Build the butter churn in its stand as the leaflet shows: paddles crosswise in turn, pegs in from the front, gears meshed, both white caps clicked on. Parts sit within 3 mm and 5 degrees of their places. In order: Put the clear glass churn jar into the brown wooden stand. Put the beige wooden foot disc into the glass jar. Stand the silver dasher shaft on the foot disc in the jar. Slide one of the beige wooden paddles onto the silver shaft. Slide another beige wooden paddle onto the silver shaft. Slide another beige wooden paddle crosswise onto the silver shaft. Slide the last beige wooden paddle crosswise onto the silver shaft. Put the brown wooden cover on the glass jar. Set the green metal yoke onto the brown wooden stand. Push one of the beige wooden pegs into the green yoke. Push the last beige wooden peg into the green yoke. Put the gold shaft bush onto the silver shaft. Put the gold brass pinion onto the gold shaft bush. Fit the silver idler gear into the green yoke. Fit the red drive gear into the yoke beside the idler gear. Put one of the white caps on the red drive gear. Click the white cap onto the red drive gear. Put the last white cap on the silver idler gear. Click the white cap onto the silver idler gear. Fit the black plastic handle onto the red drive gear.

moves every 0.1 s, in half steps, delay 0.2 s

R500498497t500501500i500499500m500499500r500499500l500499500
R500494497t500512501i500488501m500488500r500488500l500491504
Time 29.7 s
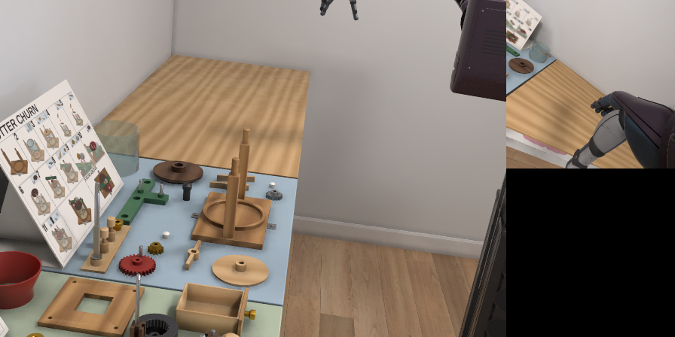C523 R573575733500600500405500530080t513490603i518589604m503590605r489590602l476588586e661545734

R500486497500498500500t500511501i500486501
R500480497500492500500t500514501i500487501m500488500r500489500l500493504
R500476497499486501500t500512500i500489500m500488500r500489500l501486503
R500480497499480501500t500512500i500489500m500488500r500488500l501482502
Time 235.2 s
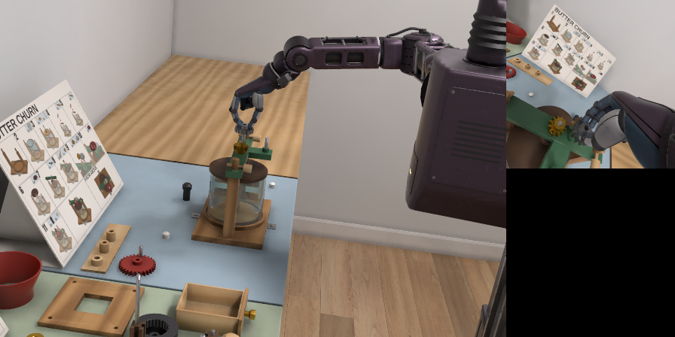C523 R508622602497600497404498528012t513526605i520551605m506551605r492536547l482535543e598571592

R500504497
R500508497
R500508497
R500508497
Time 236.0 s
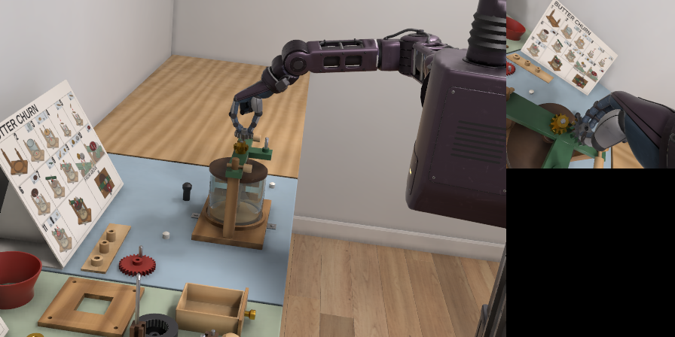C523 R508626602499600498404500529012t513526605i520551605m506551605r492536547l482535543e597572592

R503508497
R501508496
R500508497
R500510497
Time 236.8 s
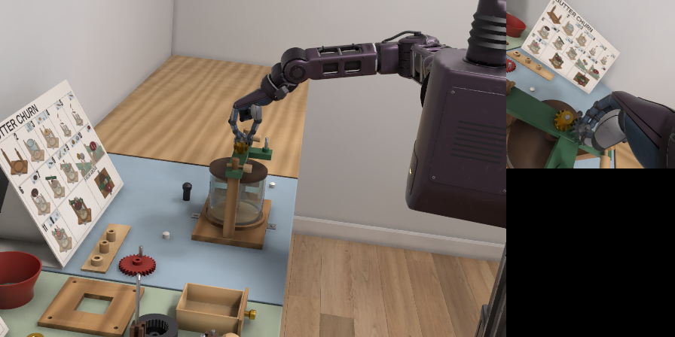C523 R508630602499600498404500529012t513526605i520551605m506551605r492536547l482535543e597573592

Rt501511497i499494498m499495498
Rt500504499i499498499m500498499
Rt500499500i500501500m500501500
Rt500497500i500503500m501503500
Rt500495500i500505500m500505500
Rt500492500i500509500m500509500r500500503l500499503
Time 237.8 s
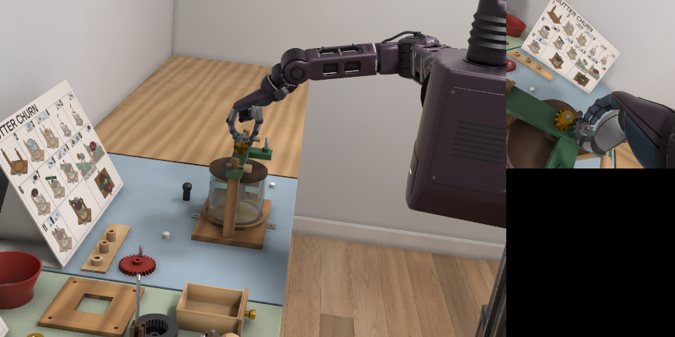C523 R508630602499600498404500529031t513517605i521561605m506560605r492535550l482534545e597573592

R500498497t500502500r500500502l500500501
R500490497
R499480493r500500502
R490470482500498500500l500500501
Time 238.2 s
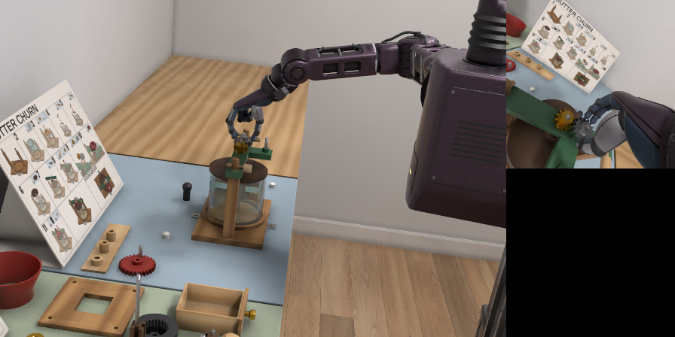C523 R508630602499600498404500529031t513517605i521561605m506561605r492534554l482533547e597573592

R478466469500494500500r500500501l500500501
R464472449500488500500l500500501
R451482430500484500500
R444494417500482500500l501499501
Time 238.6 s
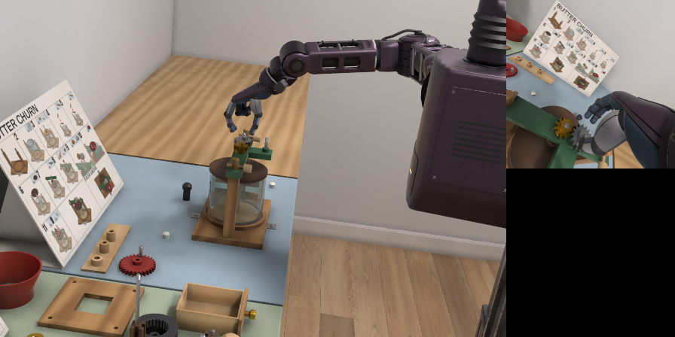C523 R505624598499600498404500526031t513518605i521561605m506561605r492534555l482533549e594573592

R443506410500480500500
R446518407501480501500
R450526409501480501500e437518487
R450530409500480500500e437516484
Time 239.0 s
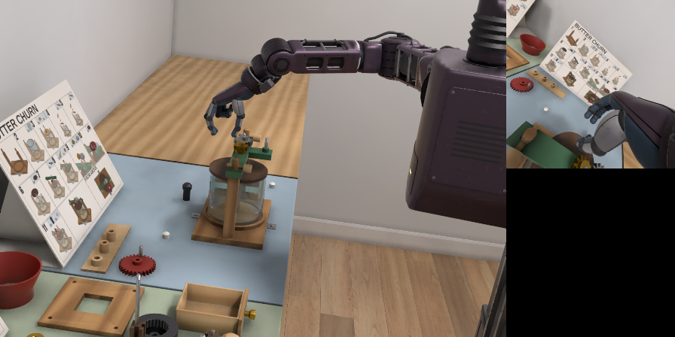C523 R494623581499600498401500513031t513518605i521561605m506561605r492534555l482532550e582576591

R450534412500480500500
R450542415501480501500
R451550419501478501500
R451560427501476499500
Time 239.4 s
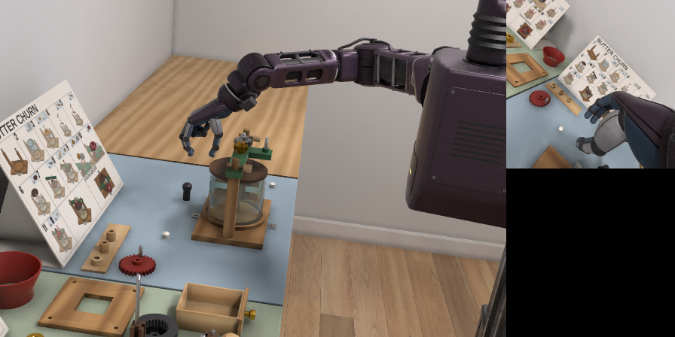C523 R483630562500600498400500498031t513518605i521561605m506561605r492534555l482532550e567581586

R451566433500476500500
R451572436501476501500
R451574441501476501500
R451578444501474501500e441536443
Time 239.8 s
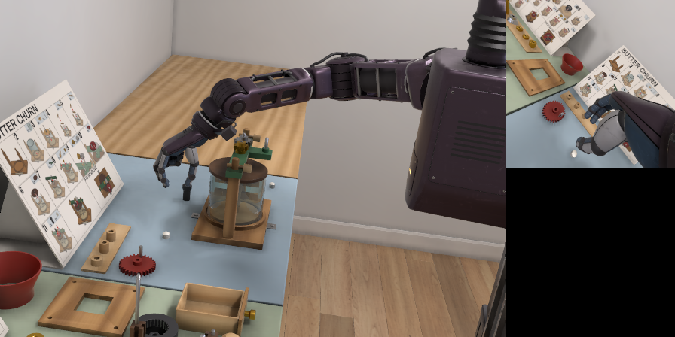C523 R473644547500600499402500481031t513518605i521561605m506561605r492534555l482532550e554589578

R455578449501476501500e446534439
R461570457501480501500
R471560467501484501500
R483542480501490501500
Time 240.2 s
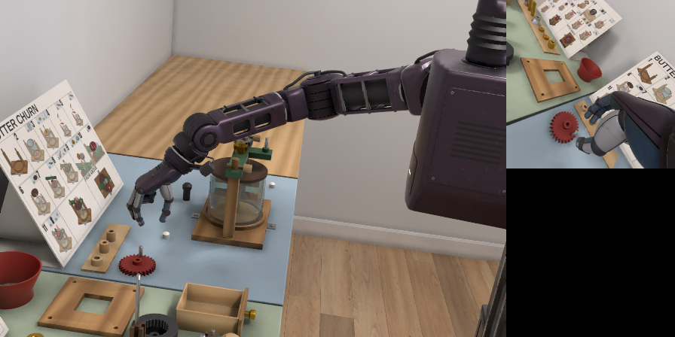C523 R462660536501600499407501464031t513518605i521561605m506561605r492534555l482532550e542596565

R493524490
R497510497
hold
R500500497
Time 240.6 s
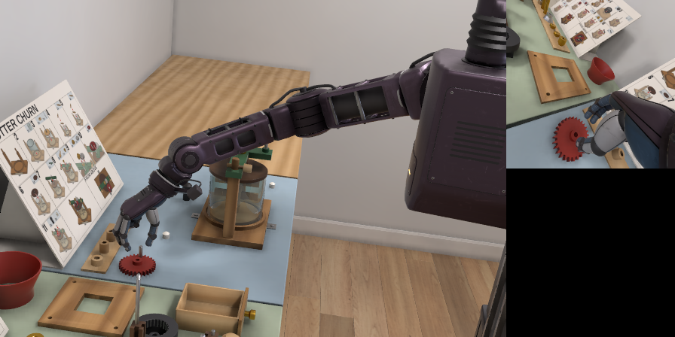C523 R459668533501600500409501458031t513518605i521561605m506561605r492534555l482532550e539600559

hold
hold
hold
hold
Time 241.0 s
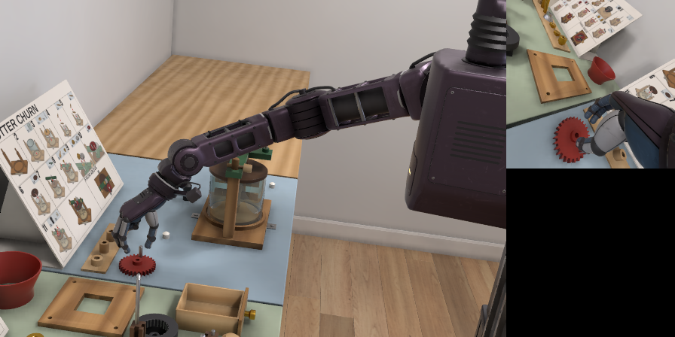C523 R459669533500600500409500459031t513518605i521561605m506561605r492534555l482532550e539600558

hold
R503496500
hold
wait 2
R503510500499498501500
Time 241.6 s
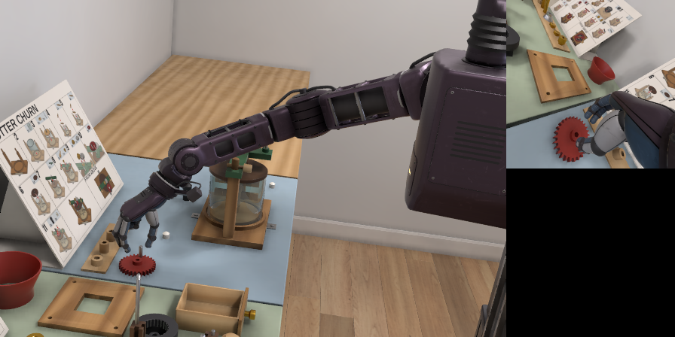C523 R459668533500600500409500459031t513518605i521561605m506561605r492534555l482532550e539600559

R504524501
R504534501
R503534500t500505500i499495500m500496500
R501526499
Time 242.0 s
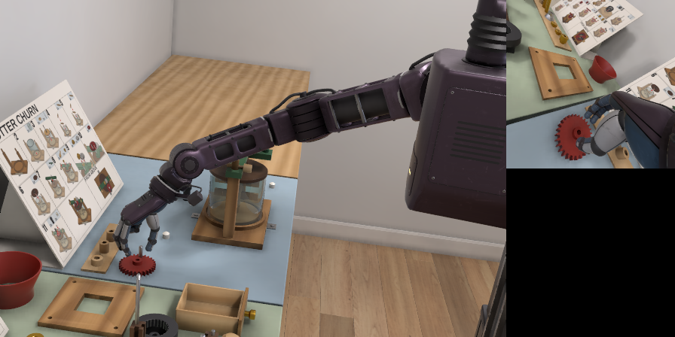C523 R459673534500600499409500458031t513518605i521561605m506561605r492534555l482532550e540603557

R501516499t500505500i500495500m500495500
R501506499t500505500i500495500m500495500
Rt500504500i500495500m500496500
Rt500504500i500495500m500495500
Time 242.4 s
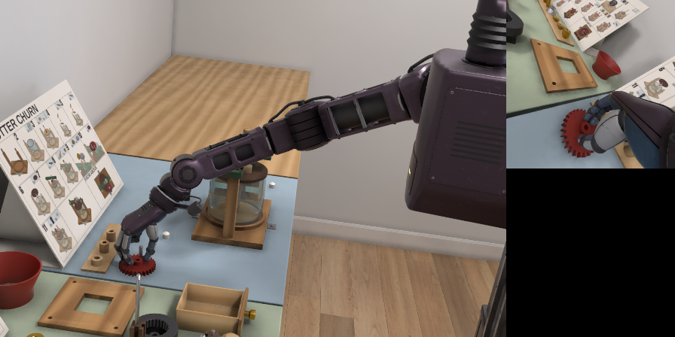C523 R459676534500600499409499458020t513523605i520555605m506555605r492534555l482532550e539605554

Rt500505500i500499500m500495500
Rt500504499i499497499m500499499
Rt501511497i499494498m499497498r500500499l500501499
Rt501517494i498490497m499494497r500500497l500500498
R501494499t501515494i499491497
R503484500t502515495i498490497m500493498l501500498
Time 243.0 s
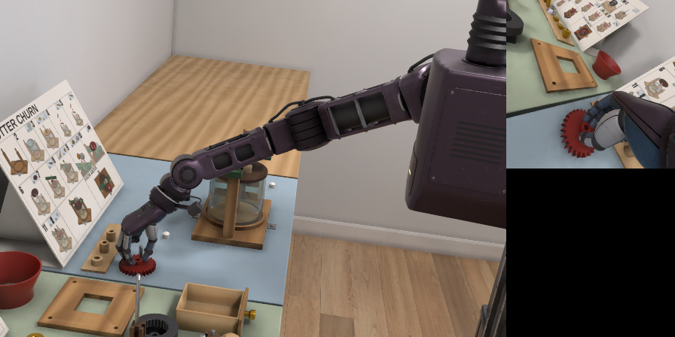C523 R459676534500600499409500458013t513527605i520553606m505552605r492534554l482533549e539605554

R507466504501506501500r500500498l501500498
R518446513500514500500r500500498
R529430524500522500500t502516495i498489497m500493497r500500498l500500498
R536420534500530500500t502517494i499488496r500500498l500500498e540452570
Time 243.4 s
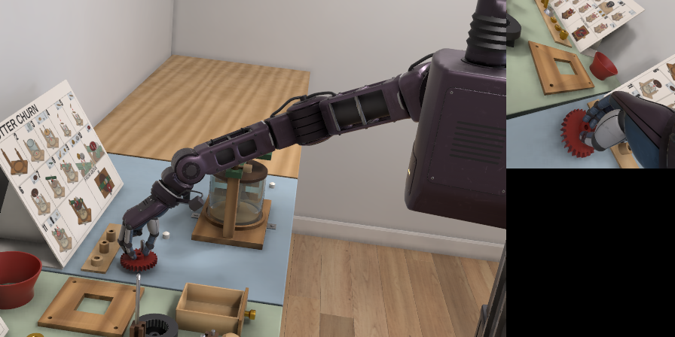C523 R461670535500600500407500462012t513527604i520553606m505551605r492534551l483533546e542601561

R542414540500536500500r499500498
R546414542499538499500r499500498l500501498
R546416542499538499500
R546416544500538500500
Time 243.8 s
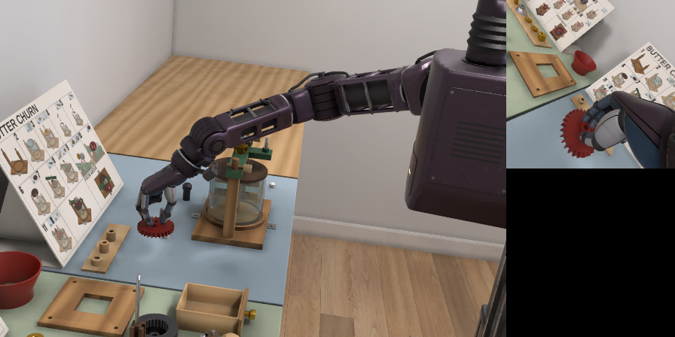C523 R469654544499600500401499485012t512527604i521552606m505551605r492534549l482533544e552593575

R548416546500538500500r500501499l500501499
R549418544500538497500
R548418546500538497500
R548420546499538499500
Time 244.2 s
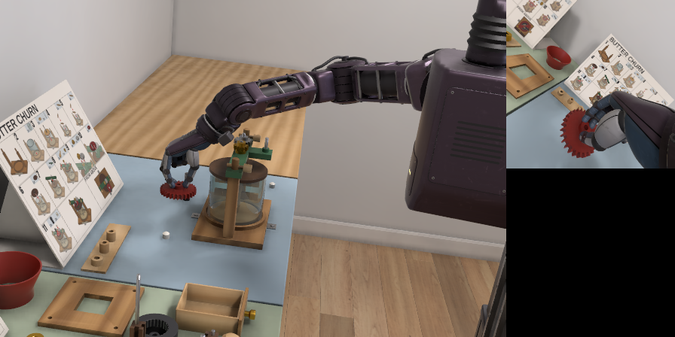C523 R479636554499600500401499513012t512527604i521552606m505551605r491535548l482534543e562586583

R552428550499538499500t503517494r500501499l500501500e544458525
R557438556500538497500
R563450562501540499500
R569462564501538499500
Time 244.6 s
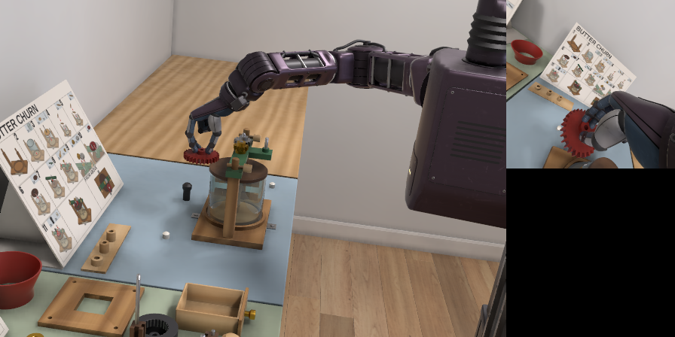C523 R490622565499600500408499540012t513527604i521552606m505551605r492535547l482535543e572578588

R574474570500538497500
R574484573499538499500
R576496574499538499500
R574508573500536497500
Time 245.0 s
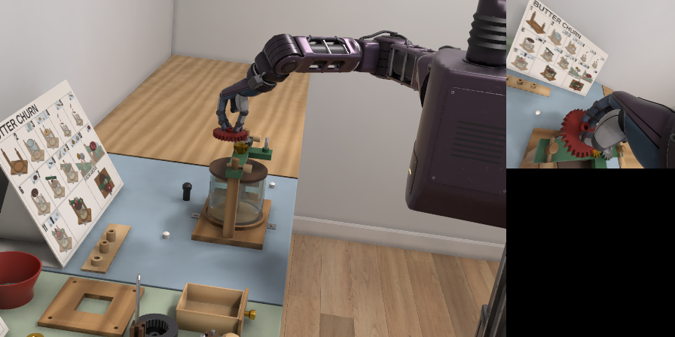C523 R504616580499600500423499563012t513527604i521552606m505551605r492536547l482535543e586574592

R567518566501532499500
R556524554501526499500
R539524537500518500500
R522518520500510500500
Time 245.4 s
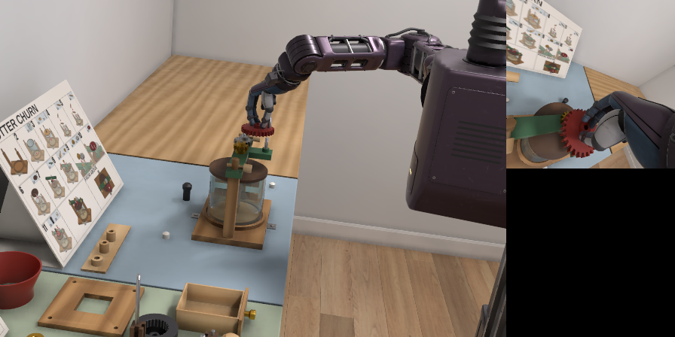C523 R519619594500600500439500580012t513527604i521552606m505551605r492536547l482535543e599571592

R510510507
R501504501501502499500
hold
hold
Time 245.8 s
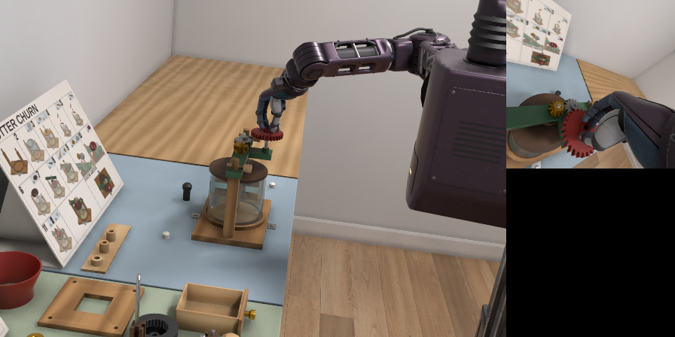C523 R522622597500600500443500582012t513527604i521552606m505551605r492536547l482535543e602571592

R500498497
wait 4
R499500496
Rt503517494i497488496r500501500
hold
hold
R501498499501498501500
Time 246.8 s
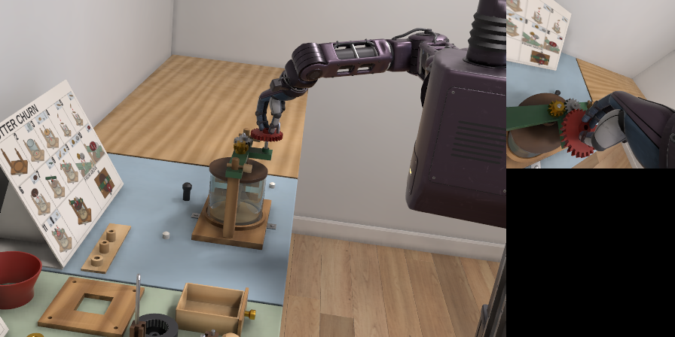C523 R521622597500600500444500583012t513527604i521552606m505551605r492536547l482535543e601571592

R503498500504494504500
R503502500504494504500
R501506499
R501508499
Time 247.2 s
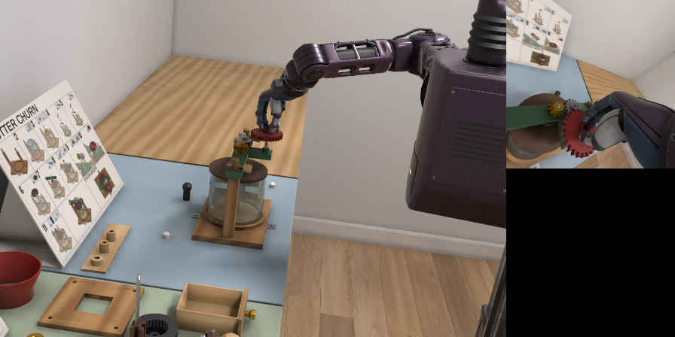C523 R522622598498600502441497581012t513527604i521552606m505551605r492536547l482535543e603571592

R500508497
R500508497
R500508497
R500508497
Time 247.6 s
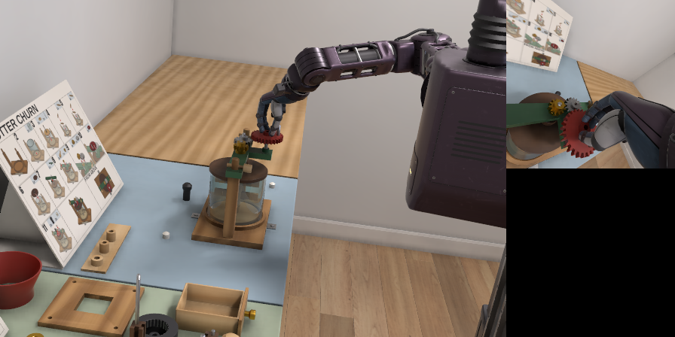C523 R522624598498600502441497581012t513527604i521552606m505551605r492536547l482535543e603571592

R500508497
R500510497
R500510497
R500508497
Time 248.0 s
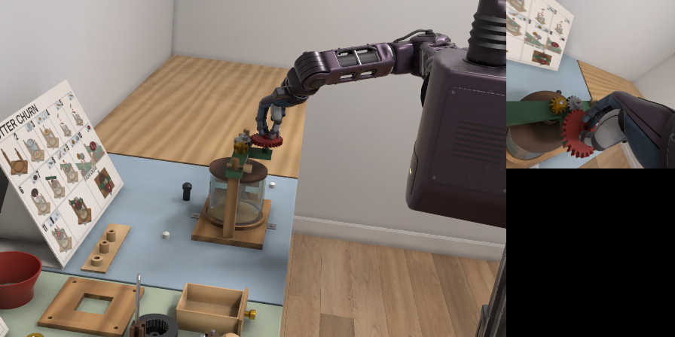C523 R522626598498600502441497581012t513527604i521552606m505551605r492536547l482535543e603571592

R497508497
R497508497
R500508497
R500508497
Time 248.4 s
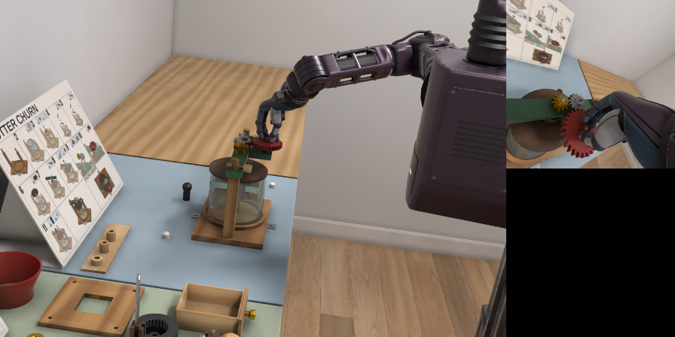C523 R522629598498600502441497581012t513527604i521551606m505551605r492536547l482535543e602572592

hold
hold
R499498499
hold
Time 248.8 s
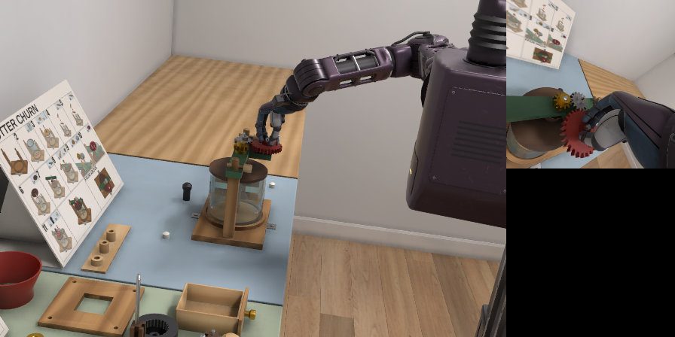C523 R522630598498600502441497581012t513527604i521551606m505551605r492536547l482535543e602572592

hold
hold
hold
hold
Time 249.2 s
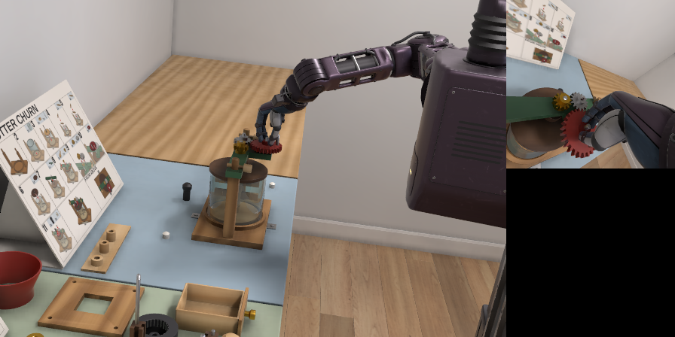C523 R522630598498600502441497581012t513527604i521551606m505551605r492536547l482535543e602572592

R499500496t501509498i498494498m500497499
Rt499500500i500499500m500499500
Rt500498500i500502500m500502500
Rt500496500i500504500m500504500
Rt501492499i500510499m500509499r500500501l500500501
Rt500492500i499508500m500509500r500498505l500498504
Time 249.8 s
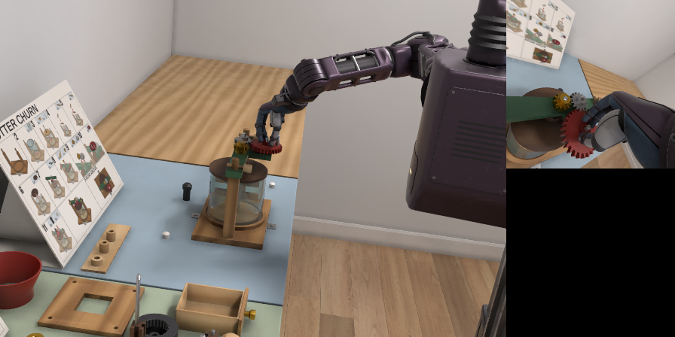C523 R522630598498600502441497581017t513524605i521554606m505553605r492536547l482535543e602572592

Rt500496500i499505500m500505500r500499503l500499503
Rr500498505l501498504
R500494500r500499504l500500502
R499484499r500499504
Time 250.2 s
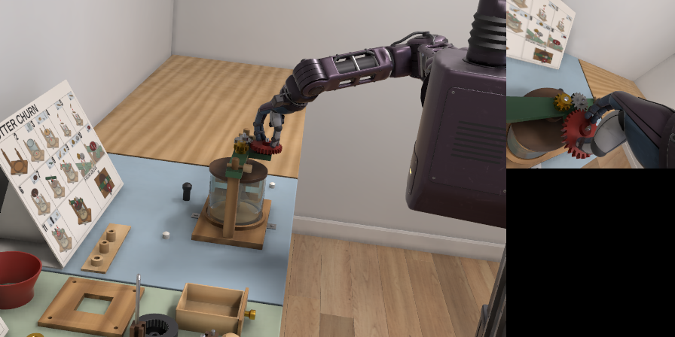C523 R522630598498600502441497581031t513517605i520561606m505561605r492535551l482534546e602572592

R492474491r500500502l500500501
R479464481r500500501l501499502
R464466474500502500500r500500501l501499502
R452476468500504500500
